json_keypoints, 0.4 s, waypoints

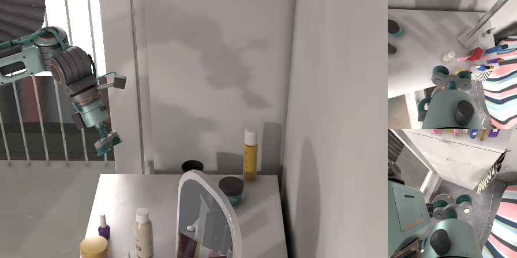R 377 -79 239, 9 56 -82, 99 -17 -1, 40. L 451 518 303, 52 6 -86, 35 -93 15, 40. Camera 1395 -118 1091, -61 57 -55, 69 73 -1
{"right": {"points": [366.1, -146.7, 338.0, 347.0, -74.1, 239.7, 406.1, -84.3, 239.0]}, "left": {"points": [389.4, 510.8, 405.8, 461.6, 489.9, 307.6, 440.8, 545.5, 298.9]}}

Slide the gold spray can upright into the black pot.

{"right": {"points": [366.3, -145.2, 338.2, 347.2, -72.8, 239.7, 406.3, -83.0, 239.0]}, "left": {"points": [392.1, 583.1, 383.9, 474.7, 596.2, 292.7, 427.9, 629.3, 274.9]}}
